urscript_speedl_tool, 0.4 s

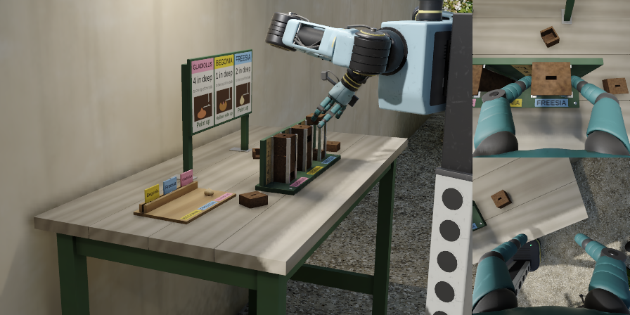R 573 259 2205, -17 97 18, 73 0 69, 69, tips 19 -43 131, 19 43 131, -19 92 115, -19 -92 115. L 270 357 1976, -52 82 24, 43 0 91, 51, tips 20 33 131, 19 -34 131, -19 -92 115, -19 92 115. Base. Camera 498, 0 24 97, 100 0 0

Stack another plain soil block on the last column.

speedl(in_tool([0.000, 0.000, 0.000, 0.00, 0.00, 0.00]), a=5) # right
rq_move(97) # right
set_thumb([0.000, 0.000, 0.000]) # right
set_index([0.000, 0.000, 0.000]) # right
set_middle([0.000, 0.000, 0.000]) # right
set_ring([0.000, 0.000, 0.000]) # right
speedl(in_tool([-0.043, 0.000, 0.064, 0.00, 0.00, 0.00]), a=5) # left
rq_move(171) # left
set_thumb([0.000, 0.000, 0.000]) # left
set_index([0.000, 0.000, 0.000]) # left
set_middle([0.000, 0.000, 0.000]) # left
set_ring([0.000, 0.000, 0.000]) # left
set_base([0.000, 0.000, 0.000])
